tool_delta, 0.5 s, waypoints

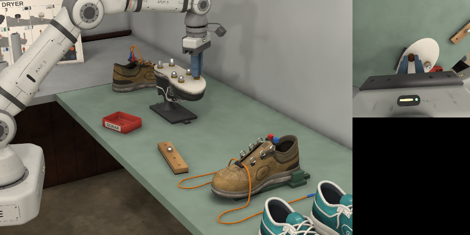R 57 596 1800, 0 100 0, -47 0 -88, 16. Camera 777, -1 39 92, 100 1 0

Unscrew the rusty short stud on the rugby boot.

R499499498500500407484
